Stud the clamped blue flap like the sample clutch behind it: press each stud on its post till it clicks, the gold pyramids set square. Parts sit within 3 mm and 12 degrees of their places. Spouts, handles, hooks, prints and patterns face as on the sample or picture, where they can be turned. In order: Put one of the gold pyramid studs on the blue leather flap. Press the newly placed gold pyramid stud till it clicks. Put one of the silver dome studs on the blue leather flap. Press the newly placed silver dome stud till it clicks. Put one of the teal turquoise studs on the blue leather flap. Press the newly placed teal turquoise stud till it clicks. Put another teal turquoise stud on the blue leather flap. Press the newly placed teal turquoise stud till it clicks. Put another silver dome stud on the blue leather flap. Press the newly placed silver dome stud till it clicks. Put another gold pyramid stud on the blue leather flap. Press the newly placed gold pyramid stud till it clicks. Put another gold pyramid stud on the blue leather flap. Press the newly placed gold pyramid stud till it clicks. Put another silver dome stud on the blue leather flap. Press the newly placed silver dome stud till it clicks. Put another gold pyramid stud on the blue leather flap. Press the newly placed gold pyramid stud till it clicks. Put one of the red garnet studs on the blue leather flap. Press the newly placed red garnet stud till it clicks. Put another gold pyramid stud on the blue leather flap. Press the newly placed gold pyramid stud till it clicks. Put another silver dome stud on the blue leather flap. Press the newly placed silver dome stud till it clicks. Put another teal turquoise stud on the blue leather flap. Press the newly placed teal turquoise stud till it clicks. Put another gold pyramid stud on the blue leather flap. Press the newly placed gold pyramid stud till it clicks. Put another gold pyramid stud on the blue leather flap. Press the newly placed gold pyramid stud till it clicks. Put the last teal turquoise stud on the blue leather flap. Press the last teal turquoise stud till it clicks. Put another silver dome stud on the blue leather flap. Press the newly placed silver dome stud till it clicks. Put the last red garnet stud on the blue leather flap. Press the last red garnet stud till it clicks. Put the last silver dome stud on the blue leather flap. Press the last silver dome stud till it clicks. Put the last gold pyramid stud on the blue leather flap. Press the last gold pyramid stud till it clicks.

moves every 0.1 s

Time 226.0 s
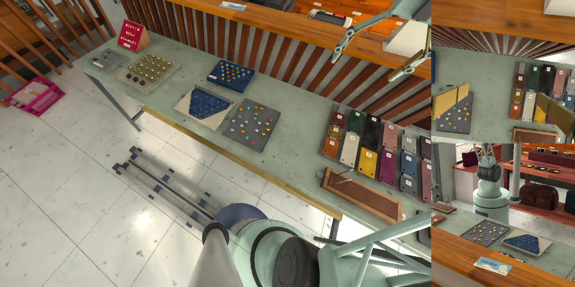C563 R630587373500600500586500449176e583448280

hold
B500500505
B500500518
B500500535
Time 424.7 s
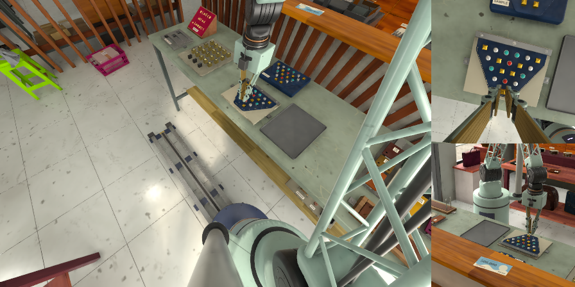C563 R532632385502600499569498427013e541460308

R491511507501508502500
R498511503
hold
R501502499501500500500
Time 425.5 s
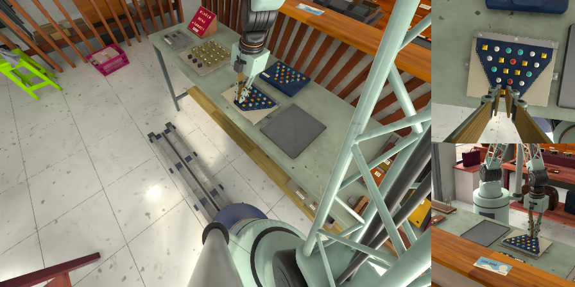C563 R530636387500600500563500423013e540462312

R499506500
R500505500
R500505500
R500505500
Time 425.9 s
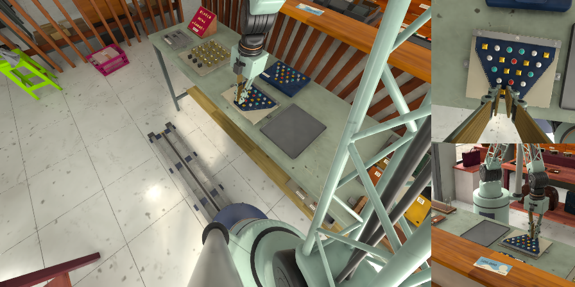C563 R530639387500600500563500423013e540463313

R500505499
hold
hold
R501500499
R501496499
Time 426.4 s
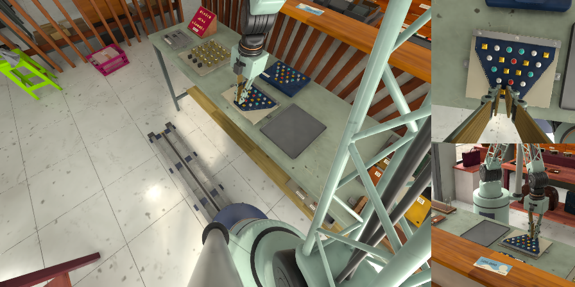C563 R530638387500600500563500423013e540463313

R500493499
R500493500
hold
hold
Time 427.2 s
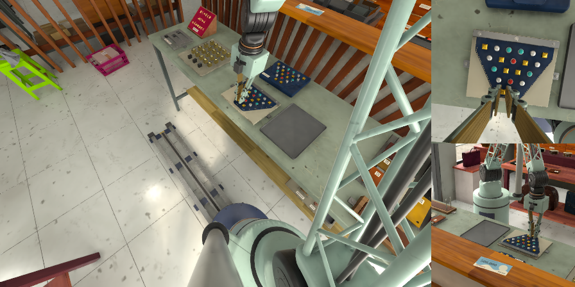C563 R530638387500600500563500423013e540462312

R500506501
R500505500
R500505499
R500504500
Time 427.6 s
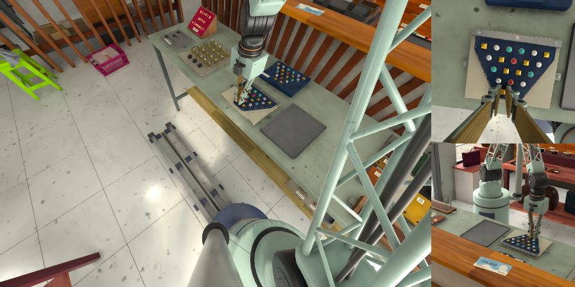C563 R530639387500600500563500423013e540463314

hold
hold
R500502500500500500510
R500502500500500500506
hold
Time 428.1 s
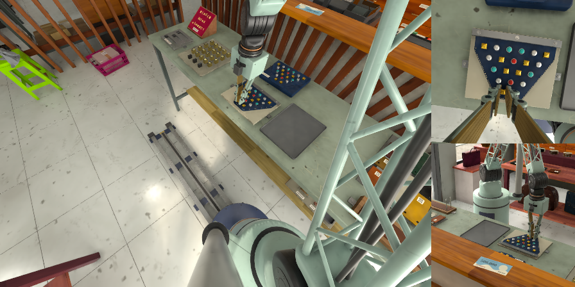C563 R530639387500600500563500423013e540463314

hold
R500500500
R500493500
R500488500
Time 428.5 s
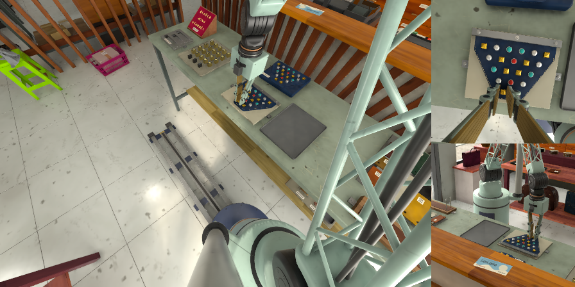C563 R530639387500600500563500423020e540463313

R499490499
R498497499
hold
hold
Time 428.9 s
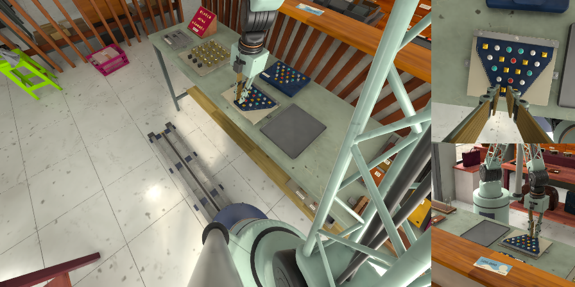C563 R530636387500600500563500423020e540462311

hold
R500500500500500500481
hold
hold
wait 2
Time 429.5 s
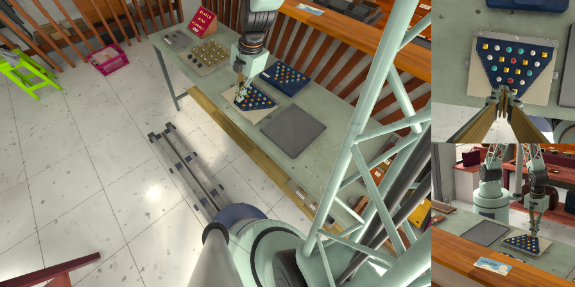C563 R530636387500600500563500423000e540462311

hold
R500502500
R500505500
R500509500
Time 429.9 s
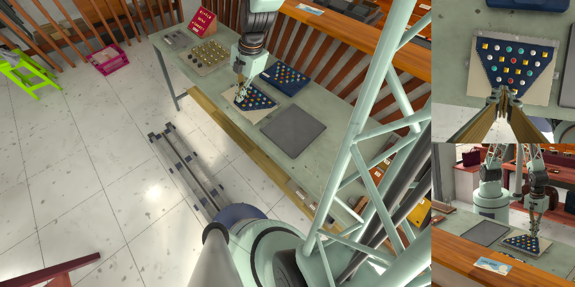C563 R529637387500600500563500423000e540462312

R500511500
R500515500
R500519500
R500521500
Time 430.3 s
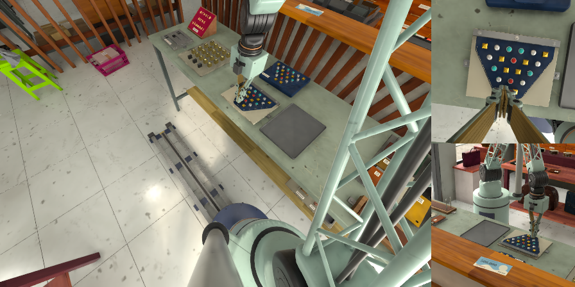C563 R529638387500600501563500423000e539463313

hold
hold
R500505500
R500490501499500500540
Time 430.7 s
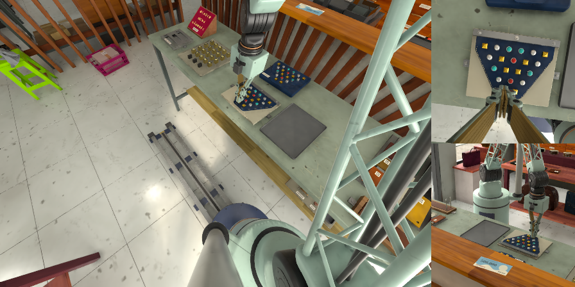C563 R530637387500600500563500423000e540462312

R503476502500500500540
R507466504500500500540
R516463509500500500540
R526462516500500500540
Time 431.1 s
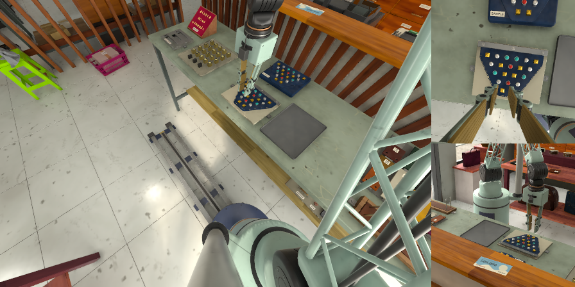C563 R535623390500600500563500423038e543458305

R535464520500500500529
R539470523
R539478524
R536483522
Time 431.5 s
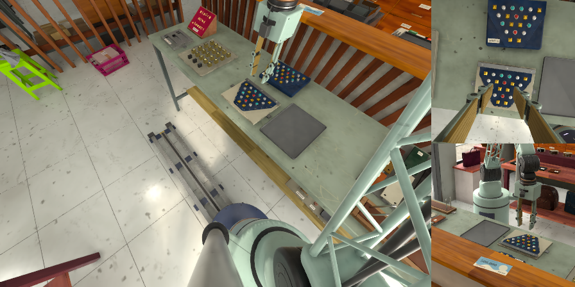C563 R551610400499600500563501423060e551456304

R529489518500500499500
R520492512
R511497506
hold
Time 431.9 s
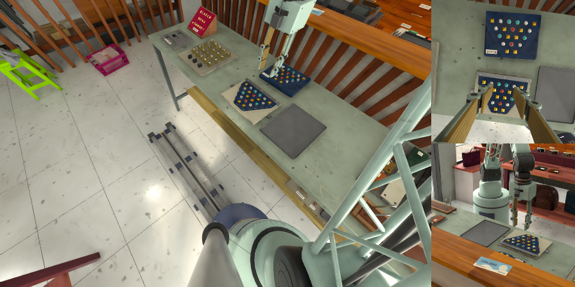C563 R558608404499600500563500423060e555458306

hold
R499500500
hold
hold
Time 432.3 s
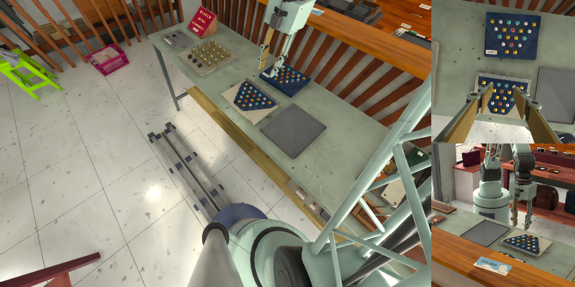C563 R558608404500600500563500423060e555458306

hold
hold
hold
hold
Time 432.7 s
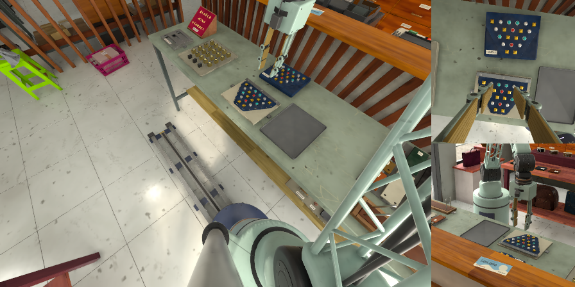C563 R558608404500600500563500423060e555458306

hold
hold
hold
hold
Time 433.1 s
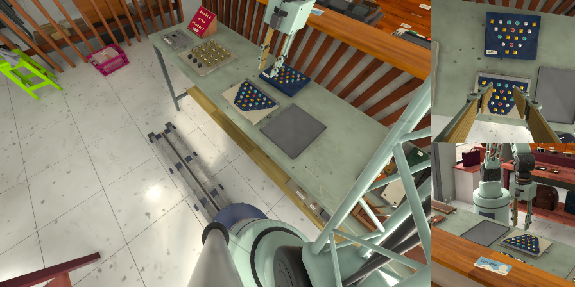C563 R558608404500600500563500423060e555458306

done
